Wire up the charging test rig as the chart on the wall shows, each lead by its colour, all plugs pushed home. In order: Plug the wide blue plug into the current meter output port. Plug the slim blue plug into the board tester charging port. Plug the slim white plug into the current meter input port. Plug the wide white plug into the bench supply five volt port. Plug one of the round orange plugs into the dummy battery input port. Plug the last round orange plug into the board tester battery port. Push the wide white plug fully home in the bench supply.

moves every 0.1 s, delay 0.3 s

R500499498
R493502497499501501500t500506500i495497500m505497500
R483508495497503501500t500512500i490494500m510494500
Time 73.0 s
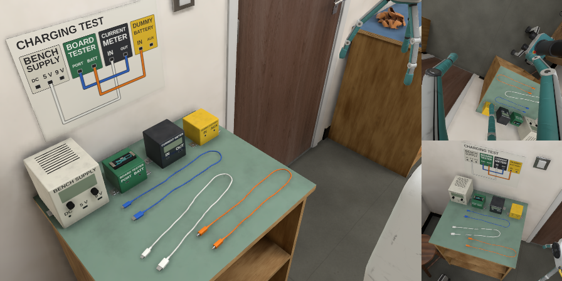C540 R602603446500600500424500435175t500404700i583548700m417548700e668548385

R468517493494506502500t500512500i490494500m510494500
R455524491491509503500t500511500i491495500m509495500
R448529489489511504500t500511500i490495500m510495500
R445530488488511505500t500511500i491495500m509495500
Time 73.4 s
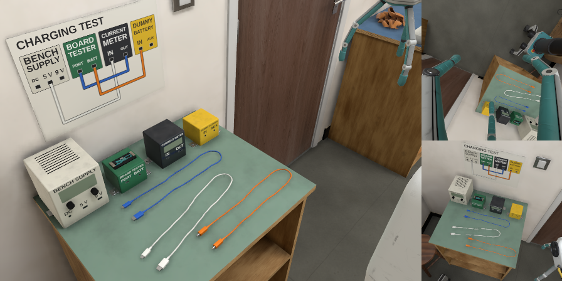C540 R598605445499600498422498437160t500414700i575543700m425543700e667548386

R445531488488511505500t500511500i491495500m509495500
R445531488489511505500t500511500i491494500m509494500
R445531488489511505500t500511500i491494500m509494500
R446531488489512505500t500511500i490494500m510494500
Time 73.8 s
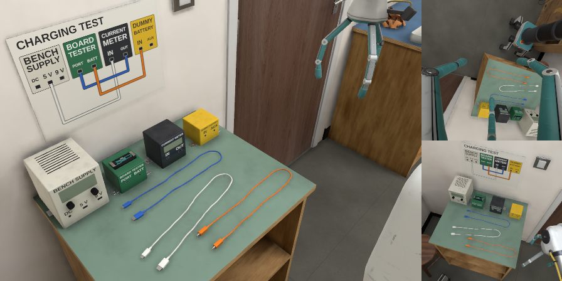C540 R580615441494599484415486449132t500428700i563537700m437536700e659550396

R446531487489512505500t500511500i490495500m510495500
R446531487489511505500t500511500i490495500m510495500e472512519
R445531487489511506500t500512500i490494500m510494500
R446531488489511506500t500512500i490494500m510494500
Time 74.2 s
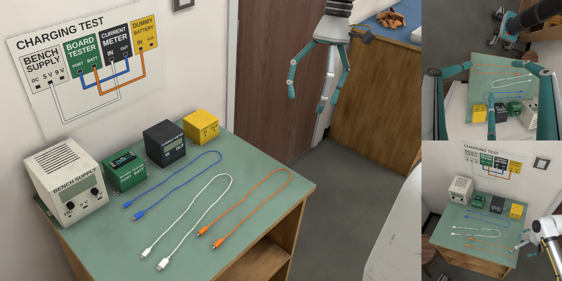C540 R559627436486595471410476464103t500444700i551529700m449529700e648554405

R446532488489511505500t500512500i490494500m510494500
R446531488489512505500t500512500i489494500m511494500
R451528488490511504500t500513500i489494500m511494500
R460523490492509504500t500513500i489494500m511494500
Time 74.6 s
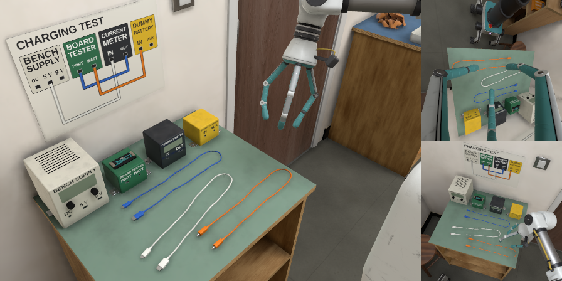C540 R539638431476589460408466481072t500459700i538522700m462522700e637559412

R473516492495506503500t500506500i490494500m510494500
R485508495t500504500i495497500m505497500
R494502497499502501500t500503499i498498499m502498499
Rt500507498i493496498m507496498
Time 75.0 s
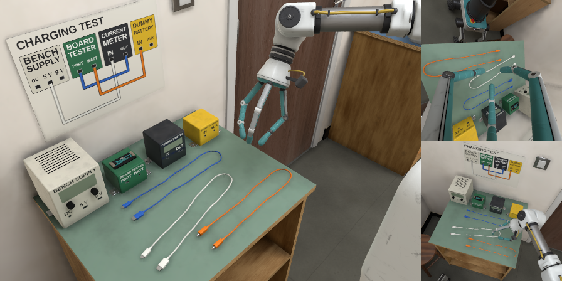C540 R522648426467582453408461497040t500476700i524514700m476514700e625567416

R499499498t500499500i499499500m501499500
Rt500498501
Rt500497501
hold
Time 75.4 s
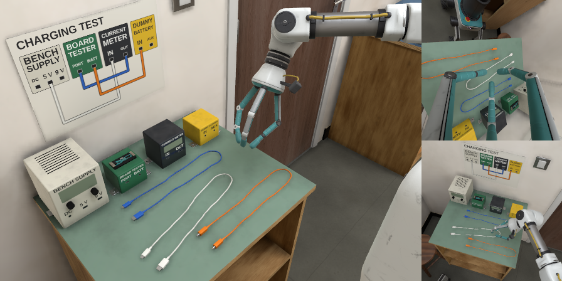C540 R519649426465581453408460500025t500482698i517510699m483509699e623568416

hold
hold
R500497497
hold
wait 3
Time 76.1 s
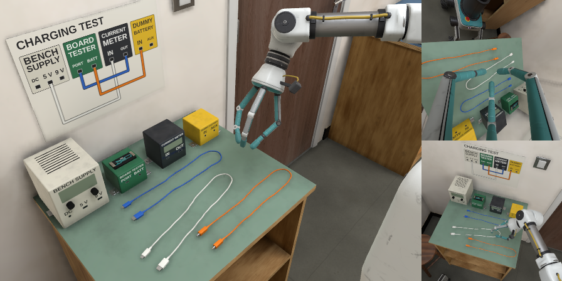C540 R519649426465581453408460500030t500479700i519511700m481510700e623569416

hold
R500498498
Re501502500
Re502505500
Re502509500
Re503511500
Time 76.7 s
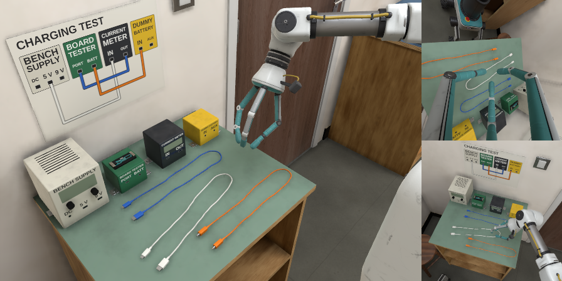C540 R519649425465581453408460500030t500479700i519511700m481510700e623568416

Re503513500
Re503514500
Re503514500
Re502514501
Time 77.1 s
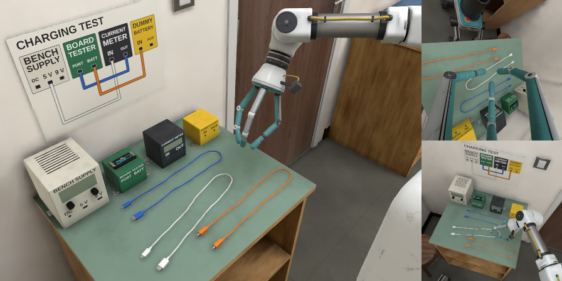C540 R519649425465581453408460500030t500479700i519511700m481511700e624571416

R499498498e502516501
Re503518501
Re503520500
Re503519500
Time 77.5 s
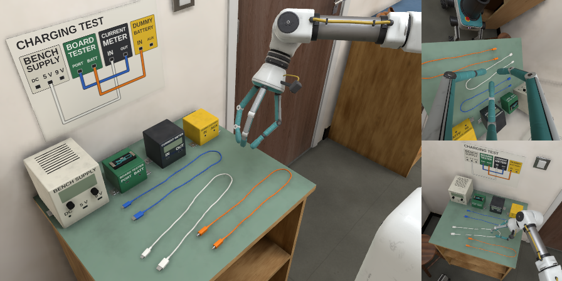C540 R519649425465581453408460500030t500479700i519511700m481511700e625575416

Re502517501
Re502517501
Re501515501
R500499498e501512501
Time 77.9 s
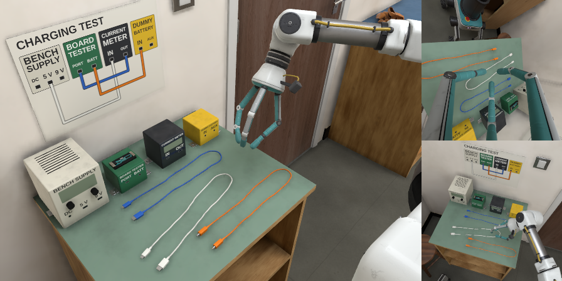C540 R519649425465581453408460500030t500479700i519511700m481511700e626582417

Re500507501
R500500498
hold
hold
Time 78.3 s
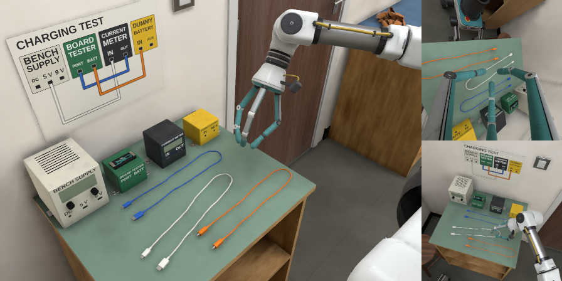C540 R519649425465581453408460500030t500479700i519511700m481511700e627587417

hold
R489505496499502500500
R477512494498504500500
R462521491497506499500
R452526490497509499500
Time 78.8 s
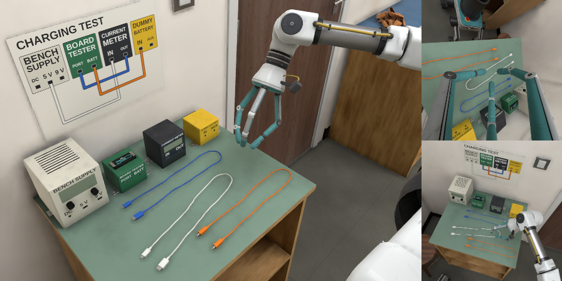C540 R519649425465581453408460500030t500479700i519511700m481511700e627588417

R447529488496510499500
R445530487496511499500
R445530488496511500500
R446530488495511501500
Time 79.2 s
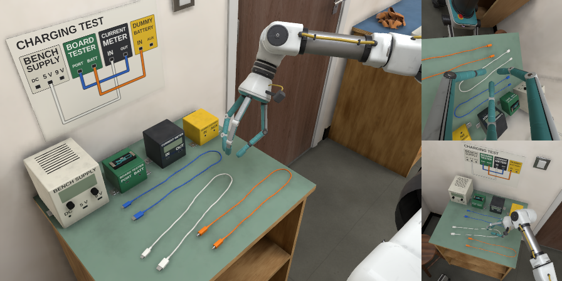C540 R508656423463580452408461507030t500478700i519510700m481511700e619592420

R447530488492511503500e464522502
R449531489489510506500e466525499
R454529491487509509500
R460528492485508512500
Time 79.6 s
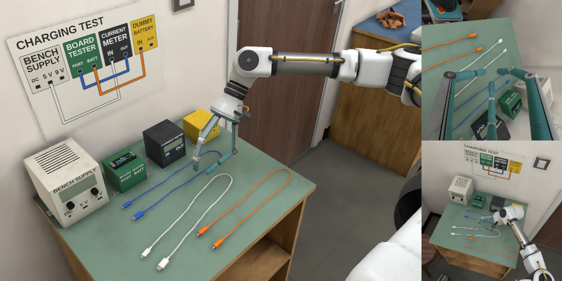C540 R488666419457577453410463521030t500478700i519510700m481511700e605599422

R461530491486507512500
R460535490488506511500
R463534489493503507500
R471529491
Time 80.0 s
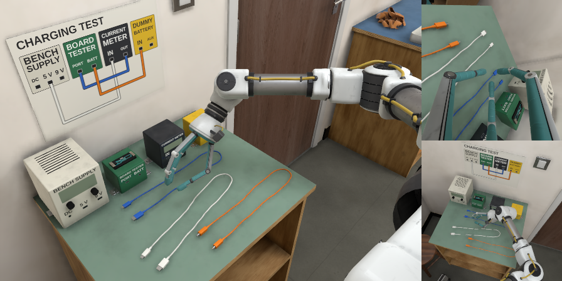C540 R470677415446565446416460537030t500478700i519511700m481510700e593609420

R482517493499501501500
R492508496
hold
hold
